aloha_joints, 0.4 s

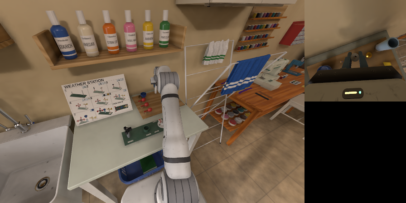R joints 18 54 59 4 39 -8, 830 -237 90, 47 -10 -88, -22 -98 0, 21. Torso joints 500. Base. Camera 3 119 660, 71 -27 -65, -36 -93 0
[0.312, 0.935, 1.038, 0.077, 0.673, -0.140, 0.19, 0.500, 0.000, 0.000, 0.000]

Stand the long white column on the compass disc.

[0.312, 0.929, 1.033, 0.076, 0.685, -0.139, 0.00, 0.500, 0.000, 0.000, 0.000]
